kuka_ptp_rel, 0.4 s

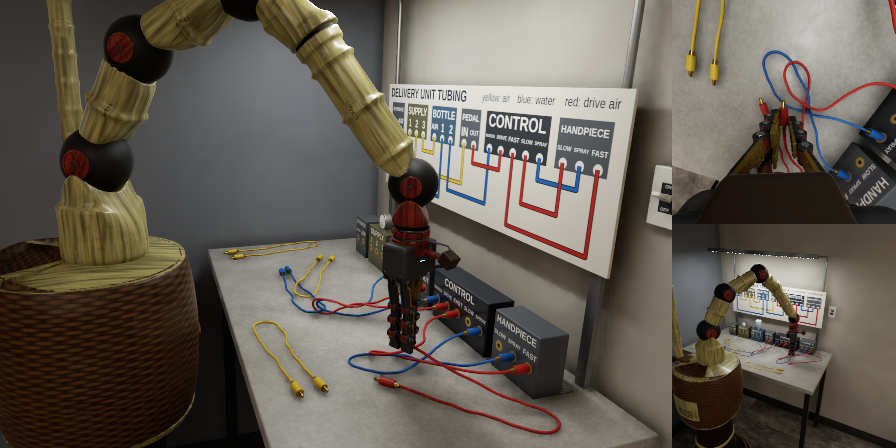R joints 32 28 26 90 0 36 -149, 534 -317 82, 1 0 -100, 89 45 0, 13. Torso joints 258. Base. Camera 128 -1084 516, 32 91 -26, 94 -33 2

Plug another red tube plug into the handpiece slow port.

PTP_REL {A1 -0.73, A2 1.56, A3 -2.00, A4 -3.72, A5 -0.10, A6 4.28, A7 33.73}
GRIP(0.4)
